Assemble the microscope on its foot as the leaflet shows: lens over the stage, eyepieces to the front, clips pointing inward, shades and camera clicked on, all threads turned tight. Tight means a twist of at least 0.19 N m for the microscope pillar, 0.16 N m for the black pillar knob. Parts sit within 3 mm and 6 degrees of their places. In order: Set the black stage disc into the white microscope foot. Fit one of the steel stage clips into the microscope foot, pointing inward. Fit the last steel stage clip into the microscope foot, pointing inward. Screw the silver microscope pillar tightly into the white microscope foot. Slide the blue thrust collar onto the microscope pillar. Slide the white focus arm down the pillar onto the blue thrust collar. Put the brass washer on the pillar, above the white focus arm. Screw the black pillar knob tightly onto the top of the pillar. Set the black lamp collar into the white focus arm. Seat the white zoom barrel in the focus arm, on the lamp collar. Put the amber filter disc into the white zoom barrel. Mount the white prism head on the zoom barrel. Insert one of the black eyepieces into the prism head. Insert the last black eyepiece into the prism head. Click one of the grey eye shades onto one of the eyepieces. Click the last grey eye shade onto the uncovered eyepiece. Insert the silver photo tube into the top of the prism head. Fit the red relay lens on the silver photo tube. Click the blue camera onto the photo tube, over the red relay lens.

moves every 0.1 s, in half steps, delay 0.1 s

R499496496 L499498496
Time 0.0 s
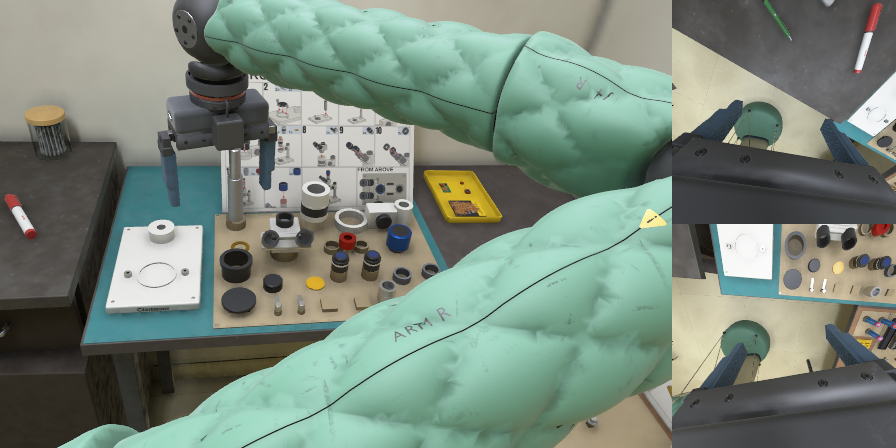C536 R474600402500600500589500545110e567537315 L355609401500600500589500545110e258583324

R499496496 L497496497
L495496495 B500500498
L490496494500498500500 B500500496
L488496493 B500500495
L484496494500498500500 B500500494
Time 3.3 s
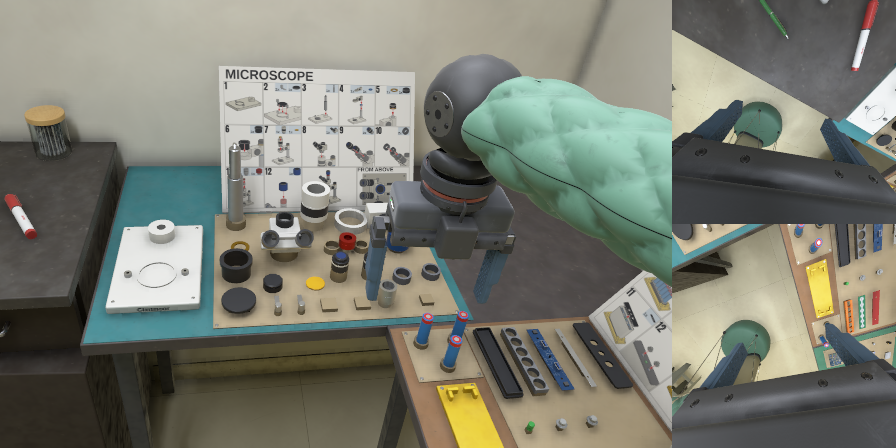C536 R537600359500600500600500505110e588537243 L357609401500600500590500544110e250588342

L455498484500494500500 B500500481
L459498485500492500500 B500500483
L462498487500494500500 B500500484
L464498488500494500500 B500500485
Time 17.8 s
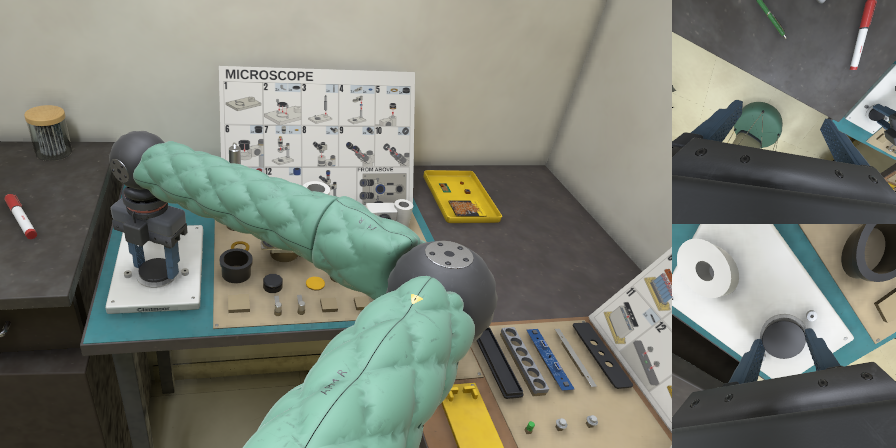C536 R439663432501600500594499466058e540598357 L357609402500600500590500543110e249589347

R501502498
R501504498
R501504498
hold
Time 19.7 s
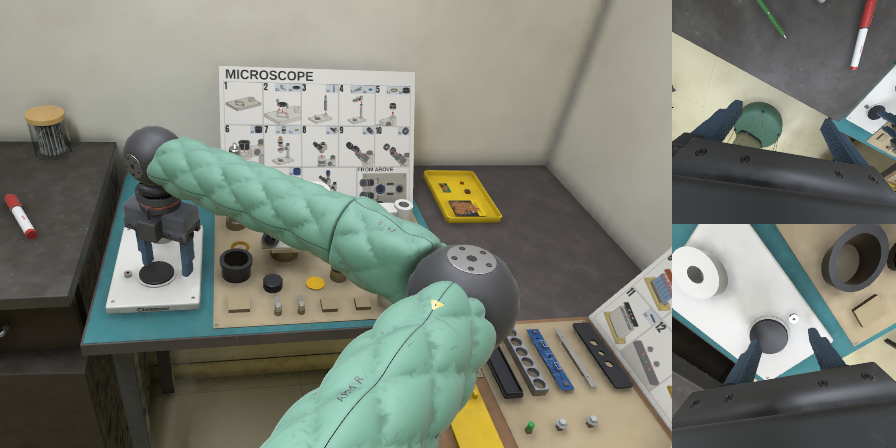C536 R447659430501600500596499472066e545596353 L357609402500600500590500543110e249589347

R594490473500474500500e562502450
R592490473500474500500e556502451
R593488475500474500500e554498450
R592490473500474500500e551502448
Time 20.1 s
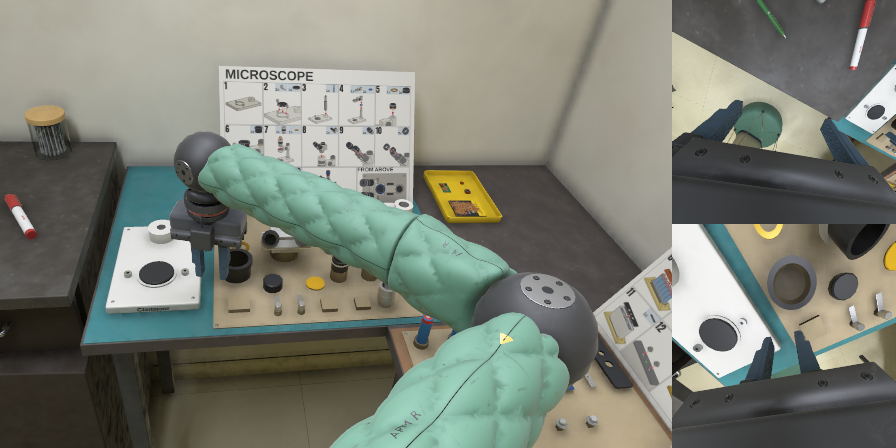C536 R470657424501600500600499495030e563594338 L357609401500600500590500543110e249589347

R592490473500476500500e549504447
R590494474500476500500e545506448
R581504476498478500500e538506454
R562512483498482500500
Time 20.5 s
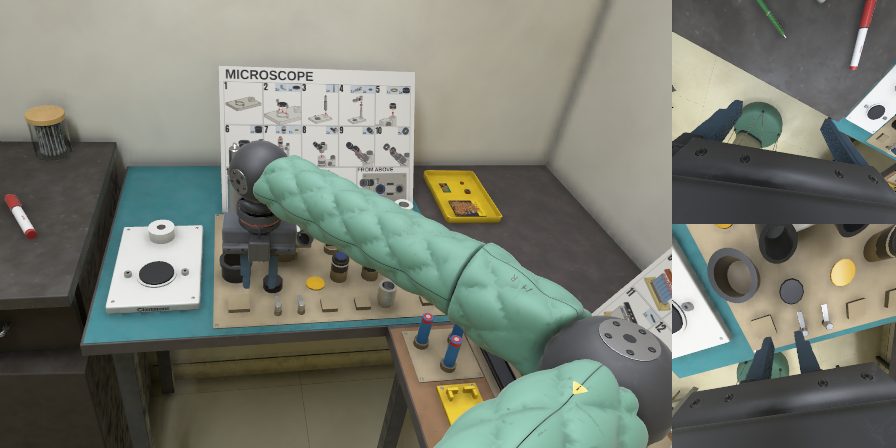C536 R489657418500600500599500513030e575593325 L357609401500600500590500543110e249589347

R535518490
R511520495
R500512498
hold
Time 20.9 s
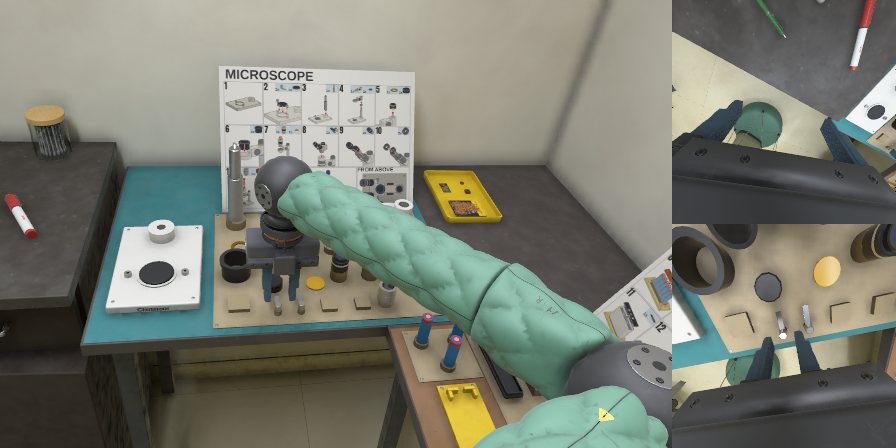C536 R494661417500600500599500517030e577595322 L357609402500600500590500543110e249589347

hold
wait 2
R498498499
R496498499
hold
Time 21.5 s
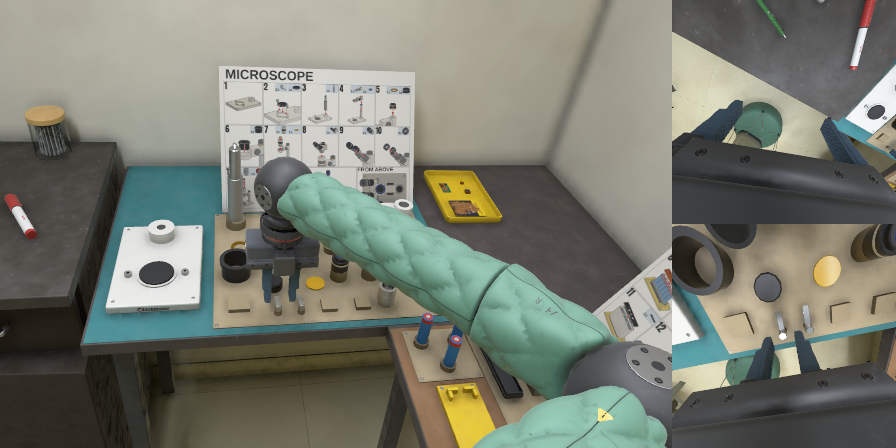C536 R494661417500600500599500517030e577595322 L357609402500600500590500543110e249589347

hold
hold
R497506497
R495518497
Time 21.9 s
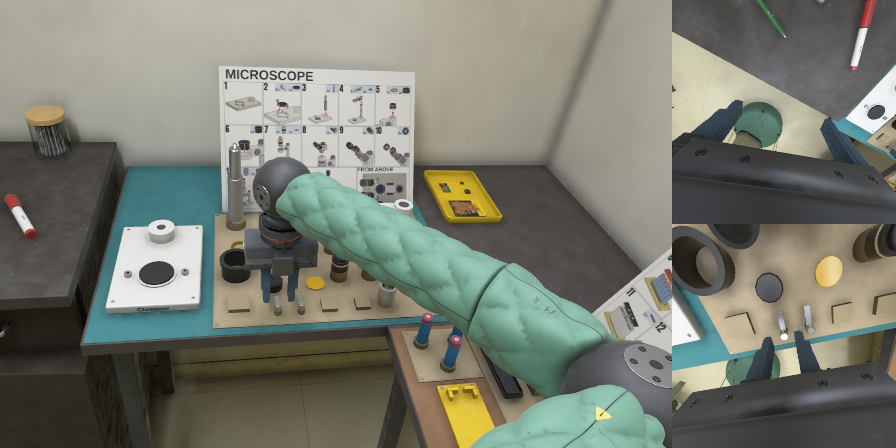C536 R494661417500600500599500516030e577595322 L357609402500600500590500543110e249589347

R497524497
R500522498
R500512498
hold
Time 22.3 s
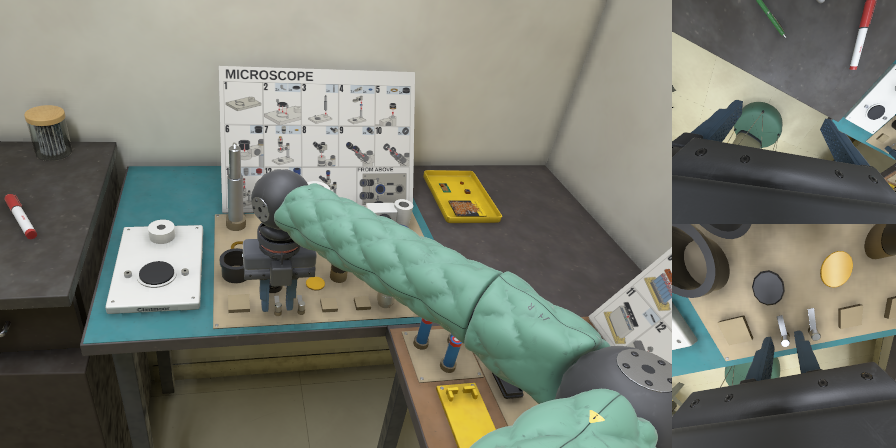C536 R493666417500600500599500517030e576598322 L357609402500600500590500543110e249589347

R498496499502498500500
R500496498502498500478
R500496498500500500500
hold
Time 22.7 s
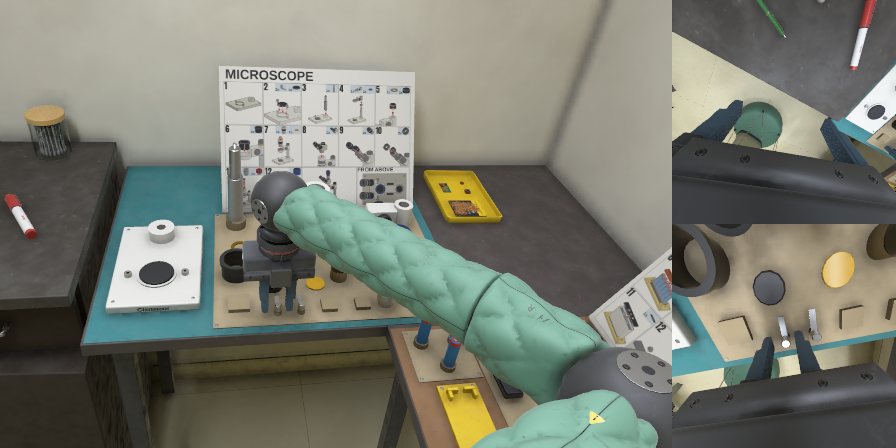C536 R493666417500600500599500517017e576598322 L357609401500600500590500543110e249589347

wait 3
R497498497500500500496
R497498497500500500504
hold
hold
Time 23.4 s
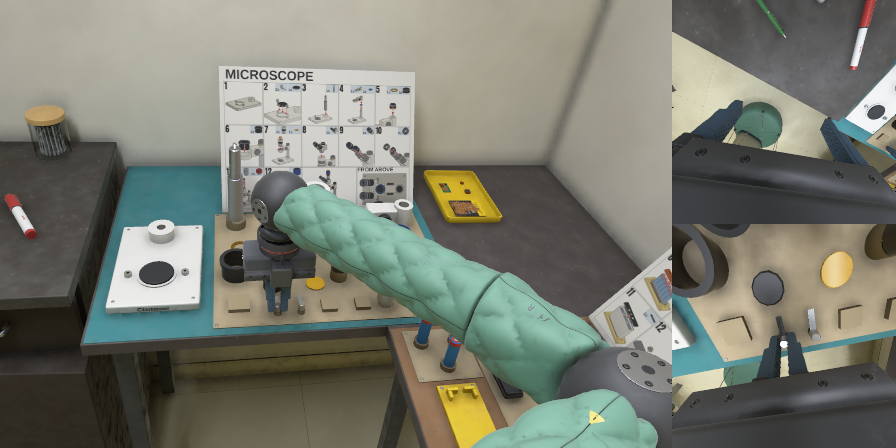C536 R493666417501600500599499517011e576598322 L357609402500600500590500543110e249589347

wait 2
R498486499
R493472498500502502500
R480458501500512502500e486482520
R466452504500522500500e478482530
R454462507500530498500e469492541
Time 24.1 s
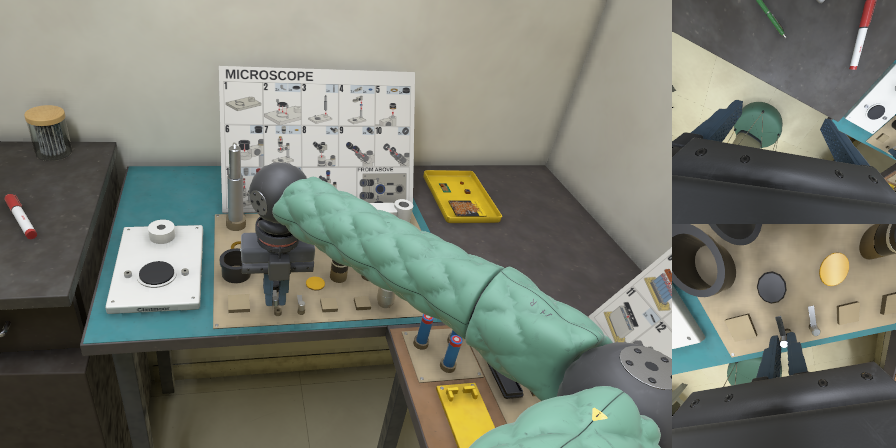C536 R491662417500600500599500513011e576595323 L358609401500600500590500543110e249589347

R449478508500534500500
R449488508500534500500
R448492506500536500500
R450492508500534500500
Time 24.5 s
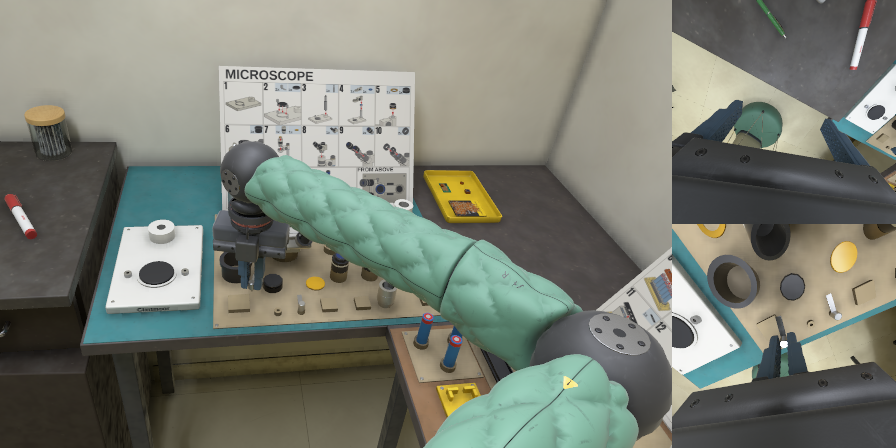C536 R479656420500600500599500485011e569594332 L357609402500600500590500543110e249589347

R450492508500534500500
R448492506500536500500e459500543
R448492506502536500500
R449490508502536500500
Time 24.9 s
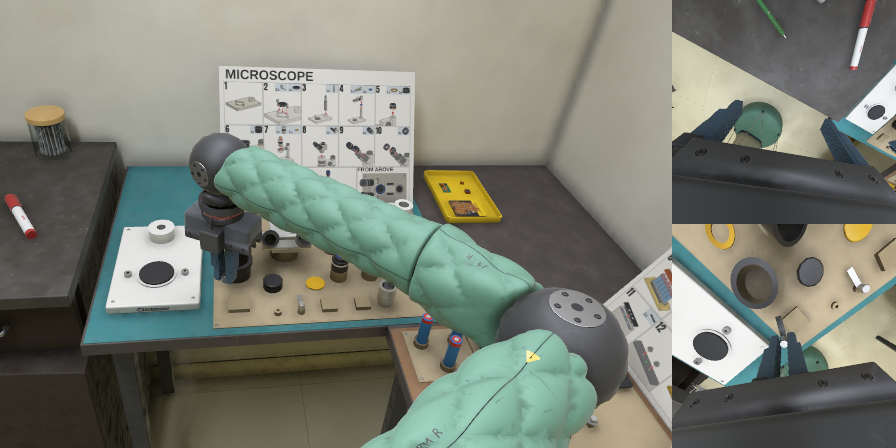C536 R468655422501600500591499459011e562593339 L357609402500600500590500543110e249590347

R449492508500534502500
R448492506500534502500
R450492506500534500500
R450492508500534500500e454502538
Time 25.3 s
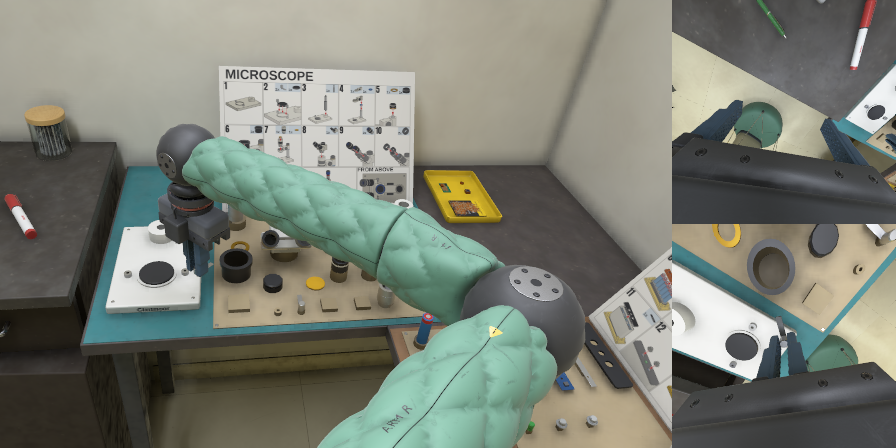C536 R457654424500600500577500436011e554593346 L357609402500600500590500543110e249589347

R449492508500536500500e457496535
R450490508502536500500
R452492507502534500500
R449490508500534502500
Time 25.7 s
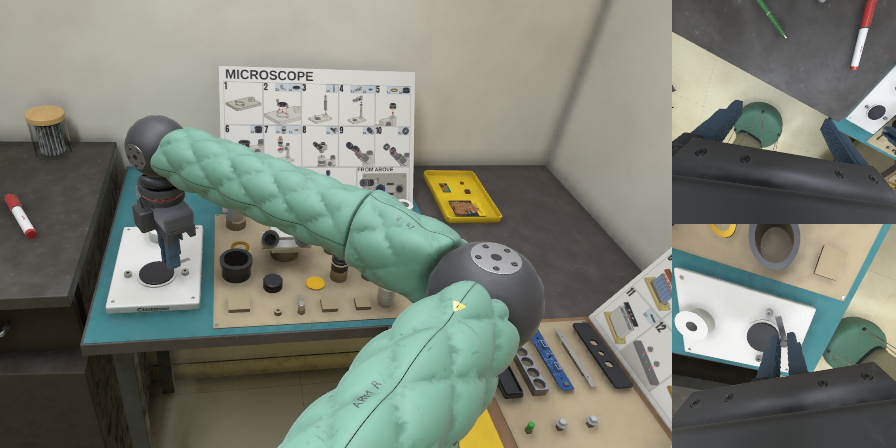C536 R447653426501600500559499419011e548592351 L357609401500600500590500543110e249590347

R450492506500534502500
R450494506500534500500
R452498507500534500500
R456514507500532500500
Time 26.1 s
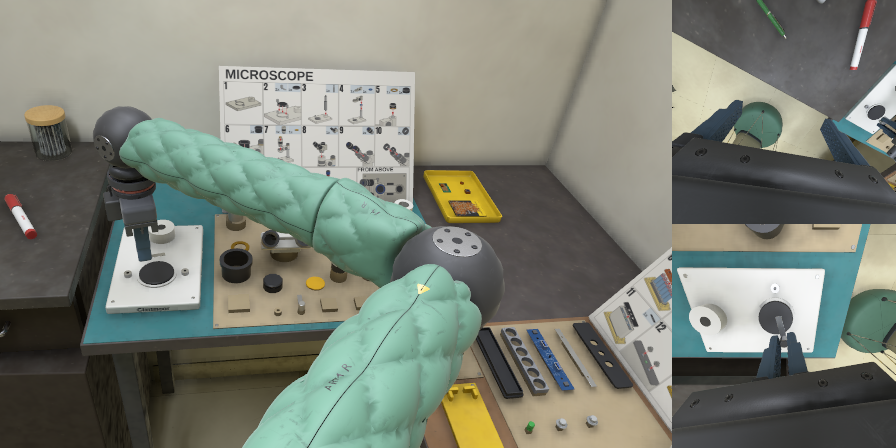C536 R435652428501600500536499407011e539592357 L357609402500600500590500543110e249589347

R462530505500526500500e460522522
R478534503502516500500e473518515
R496526499
hold
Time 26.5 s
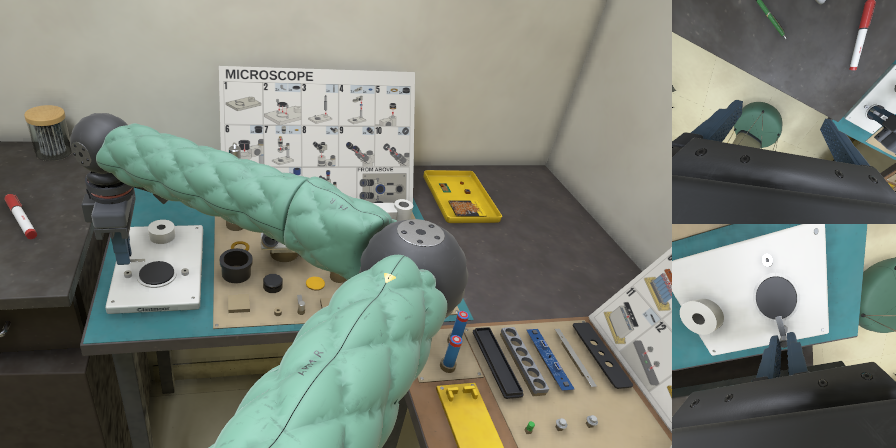C536 R427658430501600500517500401011e533596361 L357609402500600500590500543110e249590347

R501498498
R501498498
hold
hold
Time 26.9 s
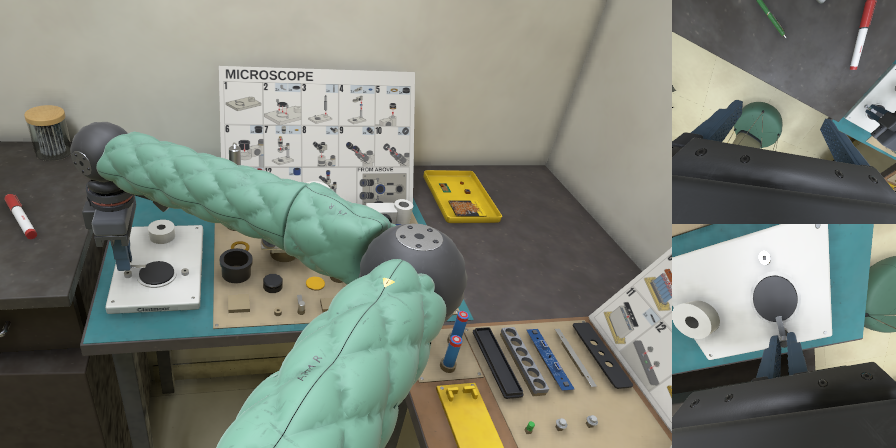C536 R427659430501600500517500401011e533596361 L357609401500600500590500543110e249589347

hold
hold
R504498499
hold
R503496497
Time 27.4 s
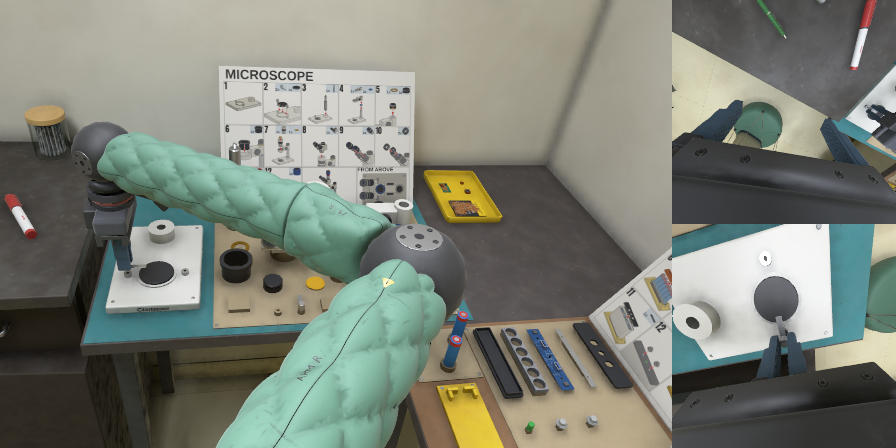C536 R427660430501600500517500401011e533596361 L357609402500600500590500543110e249589347

hold
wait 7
R501500498
R504504499501500498500
R504506499
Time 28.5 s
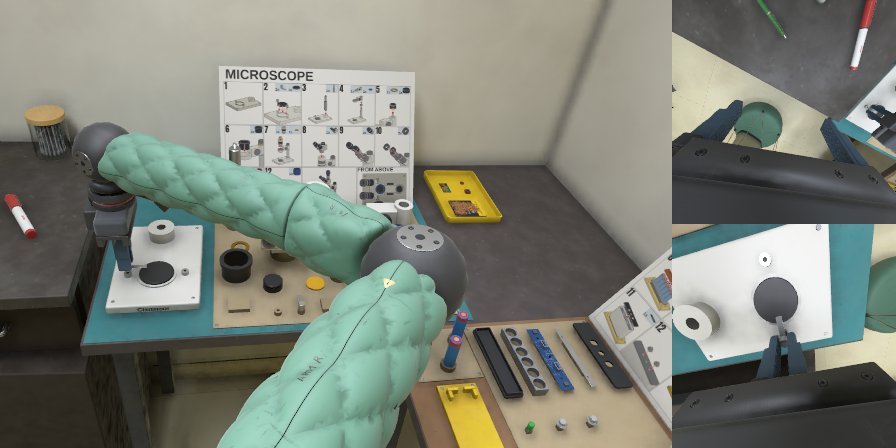C536 R428660430502600500517500401011e533596361 L357609402500600500590500543110e249589347

R501506498
R501504498
R501504498
R501504498
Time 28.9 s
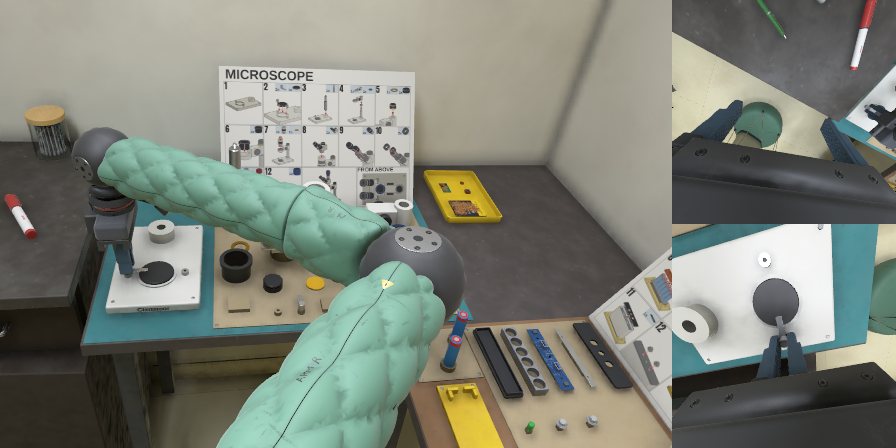C536 R428662430502600500517500401011e533597361 L357609402500600500590500543110e249589347

R501504498
R500502498
hold
hold
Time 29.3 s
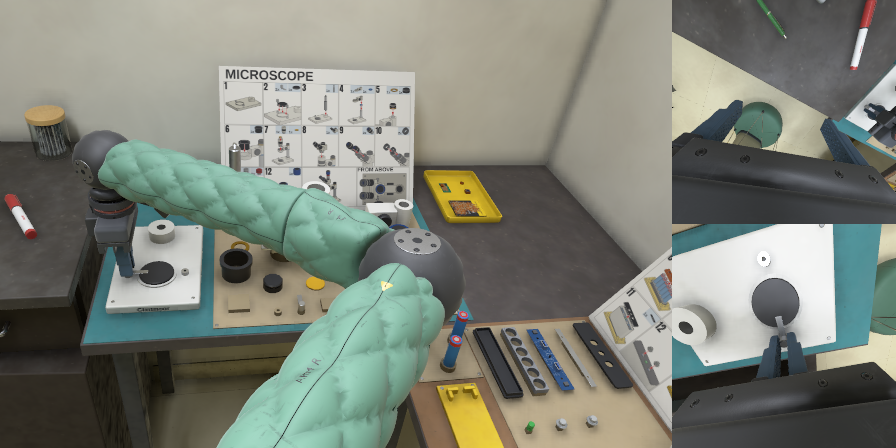C536 R428663430502600501517500401011e533597361 L357609402500600500590500543110e249589347

hold
R501498498500500500511
hold
hold
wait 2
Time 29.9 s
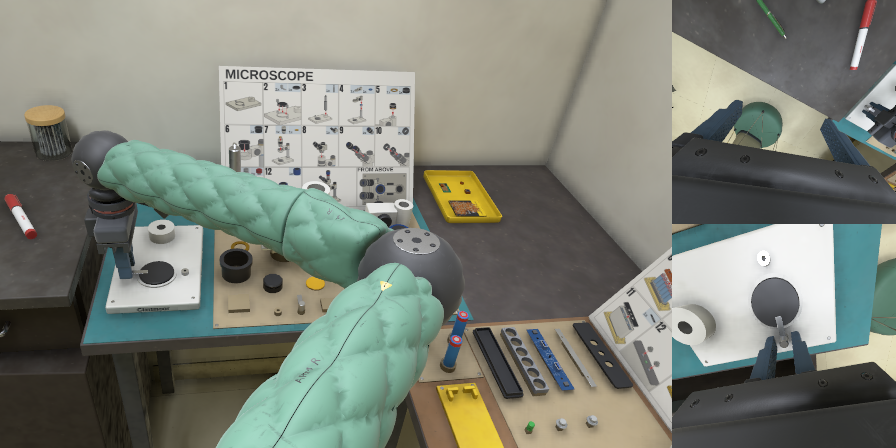C536 R427663430502600500517500401022e533597361 L357609402500600500590500543110e249589347

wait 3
R501486498
R506472499500498500500
R521460495500490500500
R539456492500480500508
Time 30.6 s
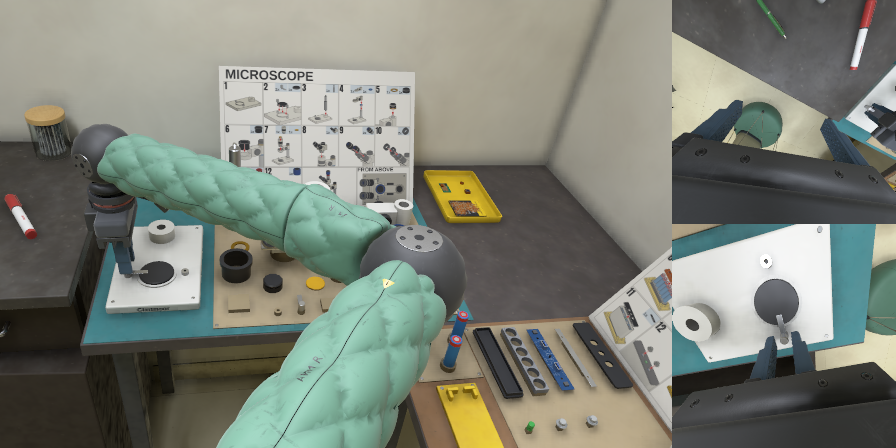C536 R429658430502600500520500402022e534595360 L357609402500600500590500543110e249589347

R553468491500470502500e531486482
R557488490499466502500
R559496490498466500500
R559500490500466500500
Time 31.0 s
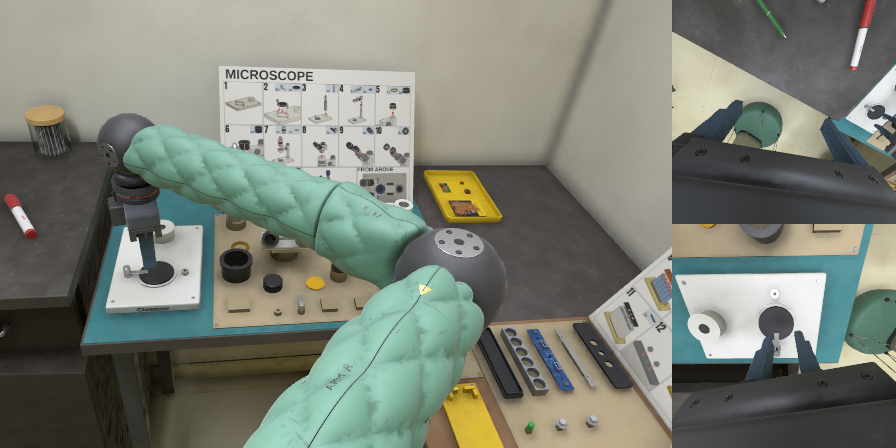C536 R441654428501600500543500410030e544593354 L357609401500600500590500543110e249589347

R560498492500464500500
R561498489500464500500
R561498489500466500500e535502473
R559498490498466500500e529498476
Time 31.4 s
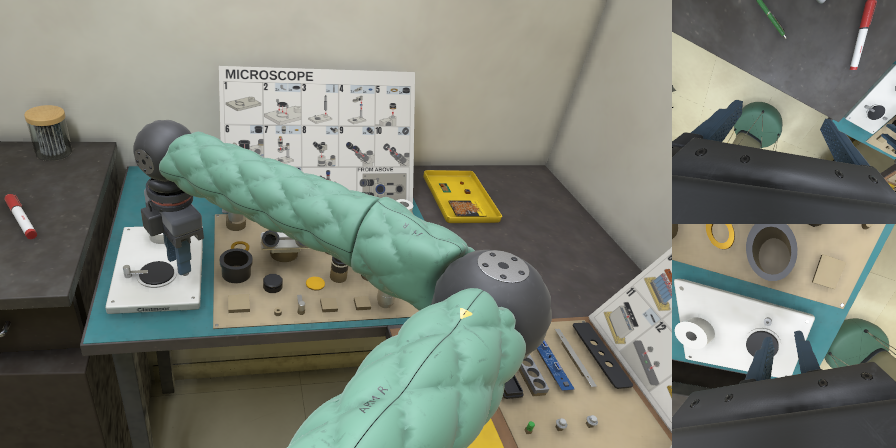C536 R454655426501600501566500425030e553593347 L357609402500600500590500543110e249589347

R561498489498464500500
R561500489500466500500
R559498490500466500500
R559498490500464500500
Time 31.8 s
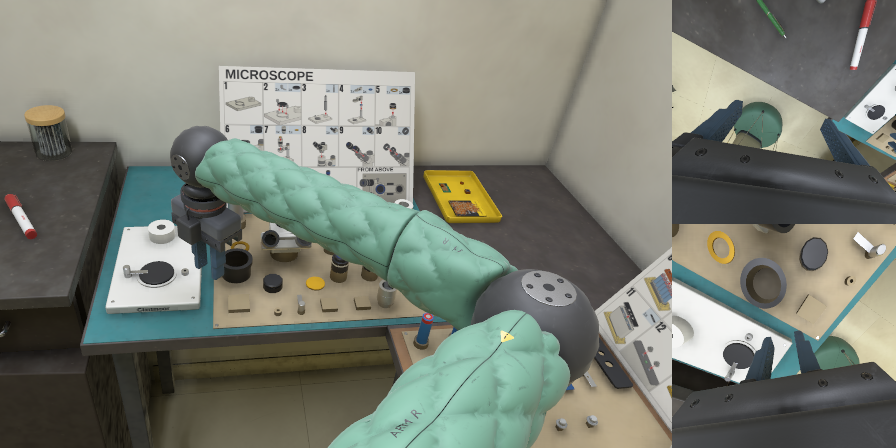C536 R466655425501600501582500442030e560593342 L357609402500600500590500543110e249589347

R561498489500464500500
R559498490500466500500e523498476
R559498490500466500500
R559498490500466500500
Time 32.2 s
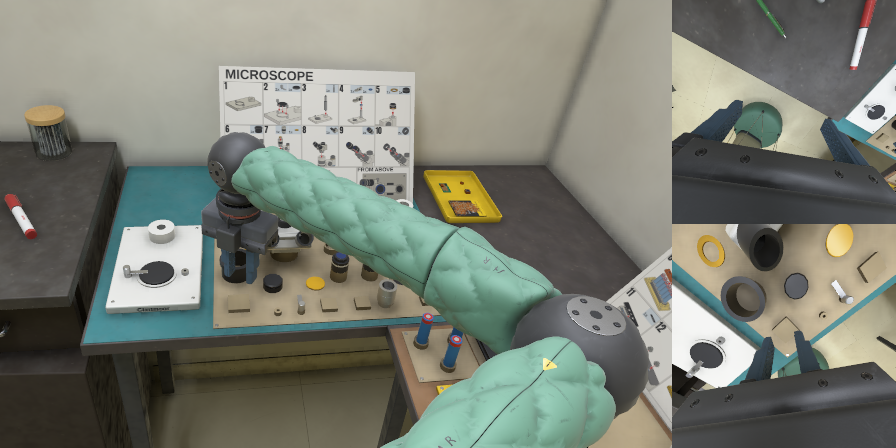C536 R480655422500600501595500469030e569592331 L357608402500600500590500543110e249589347

R559500490500466500500
R559498490500464500500
R559498490500464498500
R557498490500466498500
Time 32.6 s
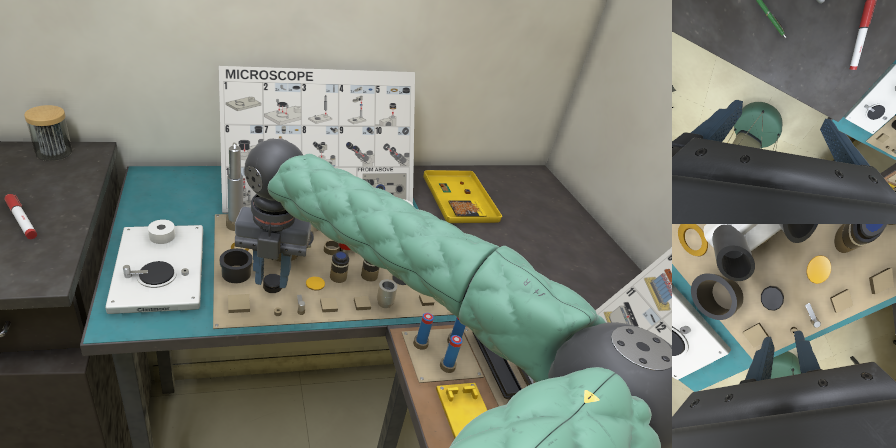C536 R494655420500600501600500496030e576593323 L357609402500600500590500543110e249589347

R553506491500468500500e517502477
R547516491498472500500
R530522495500484500500
R510522498500494500500
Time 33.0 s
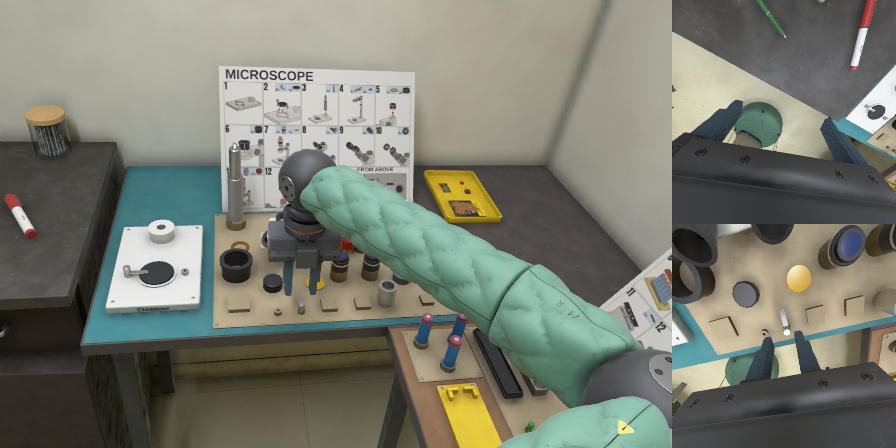C536 R503659419500600500599500516030e580594318 L357608401500600500590500543110e249589347

R501512498
hold
hold
hold
hold
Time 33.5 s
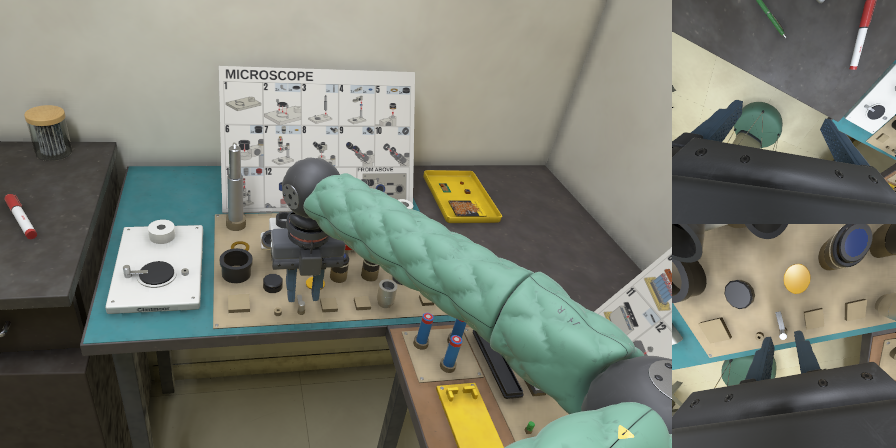C536 R504661419500600500599500517030e580595317 L357609401500600500590500543110e249589347

R498496499
R495496497
hold
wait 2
R498508499
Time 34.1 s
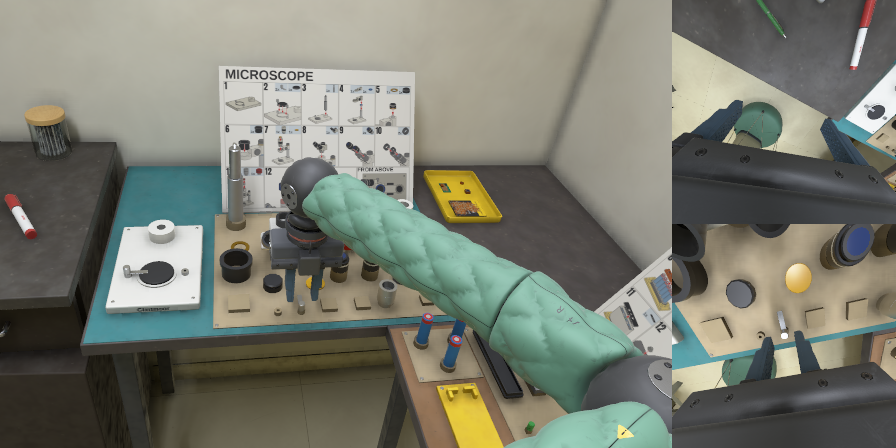C536 R503661419500600500599500517030e580595318 L357609402500600500590500543110e249589347

R496518499
R498524499
R500522498
R500512498
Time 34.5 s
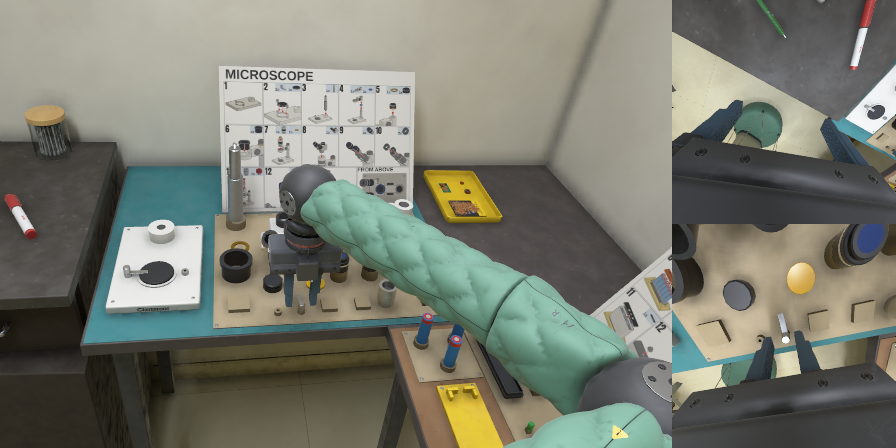C536 R503665419500600500599500517030e579596318 L357609402500600500590500543110e249589347

hold
hold
R500496498500500500478
hold
hold
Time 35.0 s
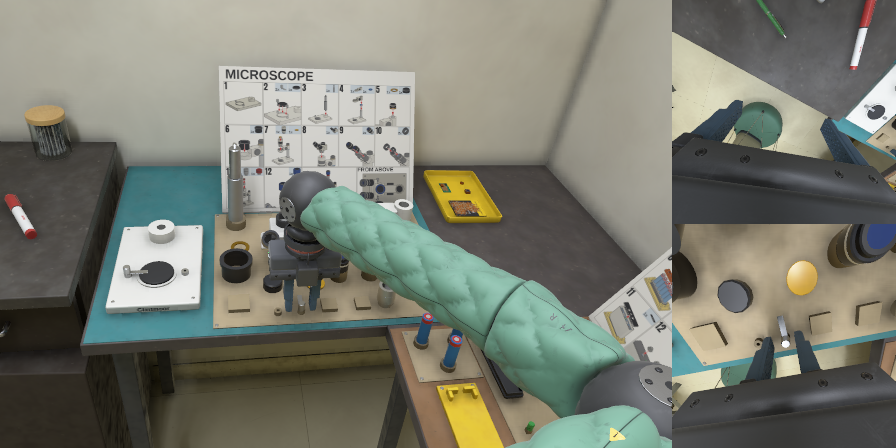C536 R503666419500600500599500517030e579597318 L357609401500600500590500543110e249589347

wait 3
R497498497500500500496
R497498497500500500504
hold
hold
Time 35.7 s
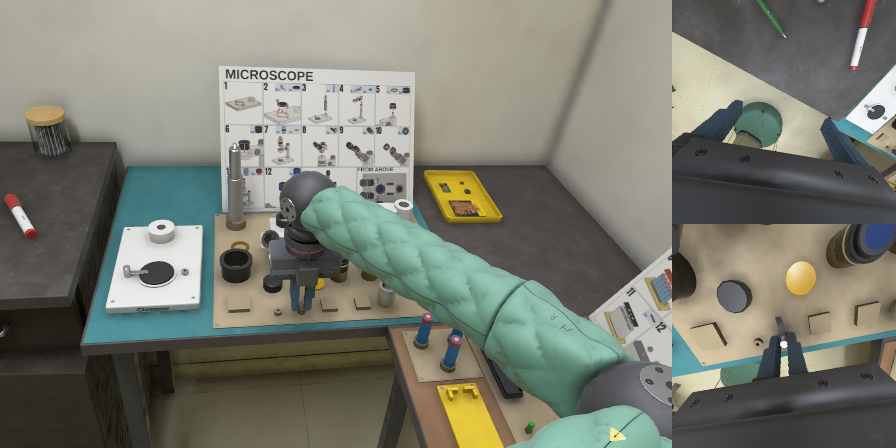C536 R503666419500600500599500517011e579597318 L358609402500600500590500543110e249589347

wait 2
R495486497
R493472498500496500500
R482456502500486500500e485484522
R470450505500478500500
R463464509500470500500
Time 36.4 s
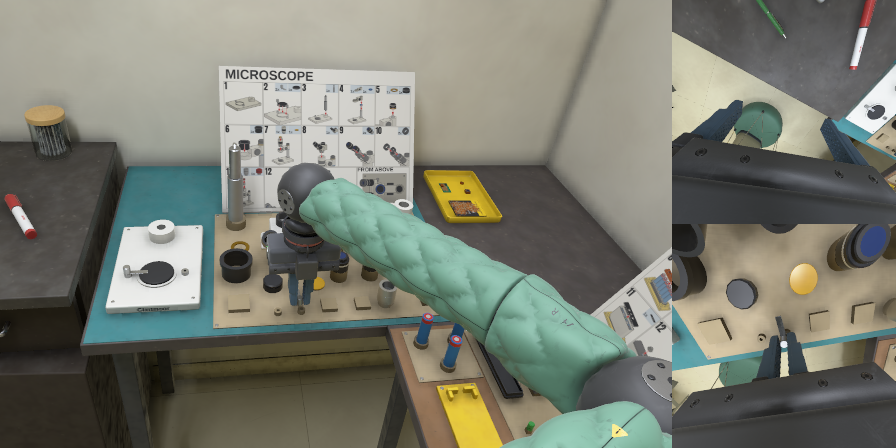C536 R501660420500600500597500524011e578594320 L358608402500600500590500543110e249589347

R461482509500466500500
R459488510500466500500
R459490510500466500500
R459490510500466500500
